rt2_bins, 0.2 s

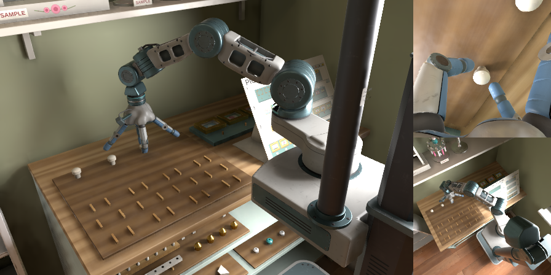R 635 254 40, 0 0 -100, 95 -30 0, 41, tips 0 -30 158, 124 0 138, 0 30 158, -124 0 138. Base. Camera -375 694 645, 72 -51 -48, -59 -80 -4

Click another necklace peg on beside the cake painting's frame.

0 128 128 128 128 128 128 214 128 133 125 127 128 129 128 121 124 128 128 128 128 128 128
